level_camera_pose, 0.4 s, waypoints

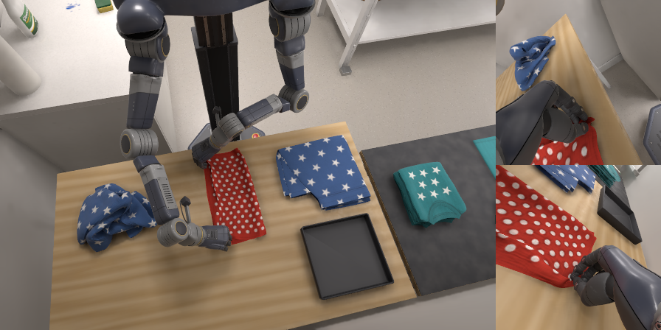R -87 1038 177, 1 100 -1, 100 -1 9, 0, tips 17 52 118, 23 59 124, 4 53 123, -13 55 122, -28 57 109. L -156 1036 483, 0 100 0, 95 0 30, 3, tips 14 -34 125, 21 -50 125, 4 -53 126, -13 -51 122, -28 -55 110. Base. Camera 1852, 1 92 40, 100 -1 0
R478760294501600499600499509000t500500500i500500500m500500500r500500500l500500500 L461759371500600500595500530003t500500500i500500500m500500500r500500500l500500500 B500500500

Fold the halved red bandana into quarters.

R478761295500600500600500509000t503521488i496477491m501492497r500496500l500497500 L461760371500600501595500530000t503475490i499511495m501507497r500504499l500506500
